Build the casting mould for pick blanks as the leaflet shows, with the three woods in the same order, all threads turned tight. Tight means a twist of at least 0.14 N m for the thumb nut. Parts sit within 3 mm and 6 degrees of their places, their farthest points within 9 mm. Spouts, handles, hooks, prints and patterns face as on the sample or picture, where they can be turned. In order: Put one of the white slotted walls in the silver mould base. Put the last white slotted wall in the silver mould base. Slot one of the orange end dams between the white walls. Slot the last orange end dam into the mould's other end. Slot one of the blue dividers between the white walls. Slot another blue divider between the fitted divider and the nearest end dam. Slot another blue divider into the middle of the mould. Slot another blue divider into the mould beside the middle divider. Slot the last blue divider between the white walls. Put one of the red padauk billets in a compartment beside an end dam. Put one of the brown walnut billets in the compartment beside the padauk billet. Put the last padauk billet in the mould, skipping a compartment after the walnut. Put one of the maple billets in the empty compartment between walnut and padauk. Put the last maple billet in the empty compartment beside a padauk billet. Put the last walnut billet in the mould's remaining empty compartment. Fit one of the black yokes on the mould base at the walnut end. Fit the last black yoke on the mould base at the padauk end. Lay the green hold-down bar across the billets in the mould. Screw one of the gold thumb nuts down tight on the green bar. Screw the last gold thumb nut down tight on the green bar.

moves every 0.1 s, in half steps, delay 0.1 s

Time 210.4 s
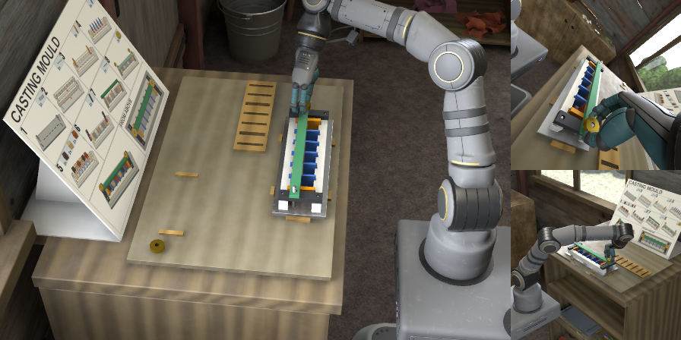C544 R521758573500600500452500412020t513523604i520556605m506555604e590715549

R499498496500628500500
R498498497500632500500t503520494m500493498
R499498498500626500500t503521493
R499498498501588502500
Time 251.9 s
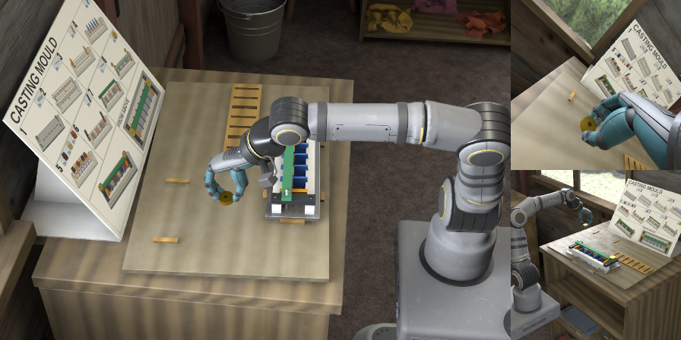C544 R486749499499600500405499530018t513524604i520557605m505553604e589708492

R596500548502476499500
R606494551500474500500
R600496547500476500500
R578508537500482500500e568512497
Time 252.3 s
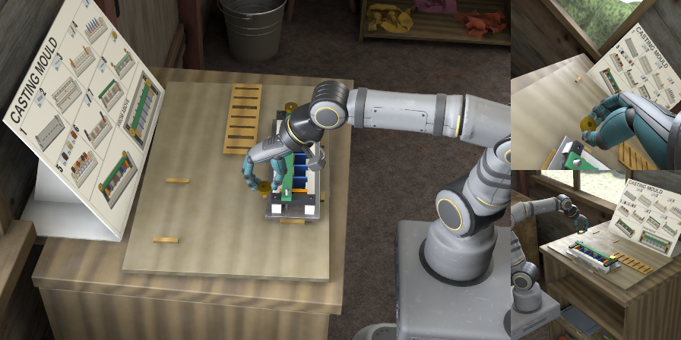C544 R504751508500600500401500515018t513524604i520557605m505553604e605708492

R547514522500490500500e542506506
R521510512
R506502505500498500500
hold
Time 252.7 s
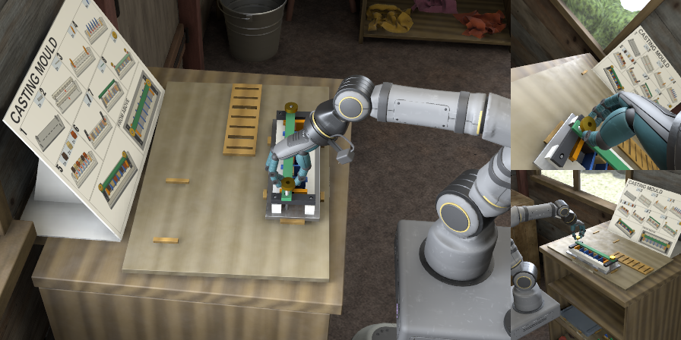C544 R512753512500600500400500508018t513524604i520557605m505553604e614709492

hold
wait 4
R497502502498498501500
R496506501495496504500
R496510501
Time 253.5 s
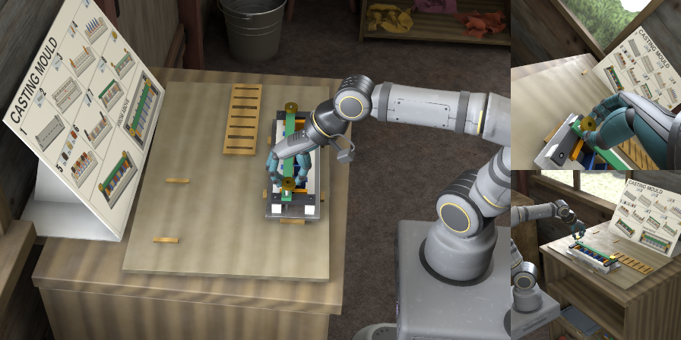C544 R512753512500600500400500507018t513524604i520557605m505553604e614709492

R496512501
hold
R498504501t501512497i499491498m500496499
hold
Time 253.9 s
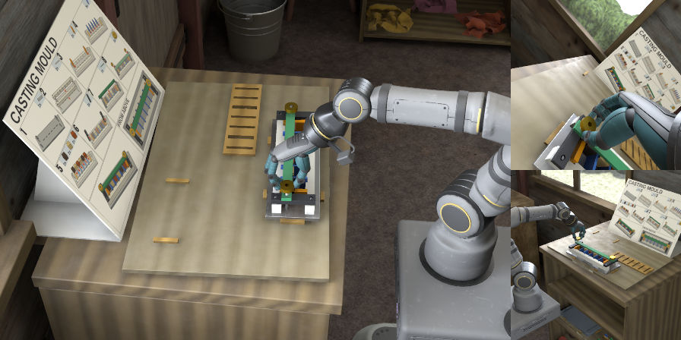C544 R512755511498600498400498506018t513524604i520557605m505553604e614709493

hold
hold
Re506496521
Re508494534
